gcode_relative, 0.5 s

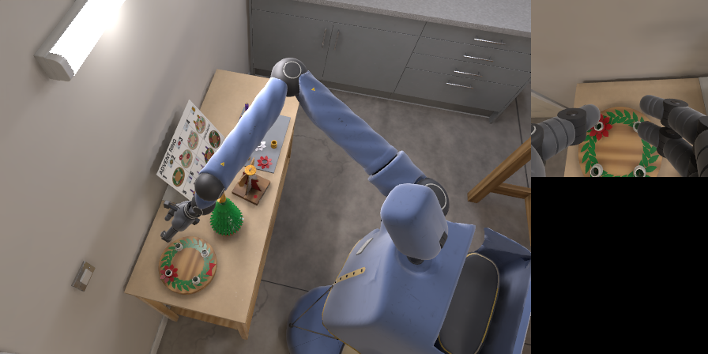R 788 189 331, 52 30 -80, 28 -94 -18, 40, tips 0 -32 176, 15 30 178, -15 31 178. Base. Camera 243 424 1576, 25 -42 -87, -85 -52 1

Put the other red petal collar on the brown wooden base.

G91 G1 X-4.8 Y-129.2 Z58.4 A2.4 B2.8 C-13.1 S40.7
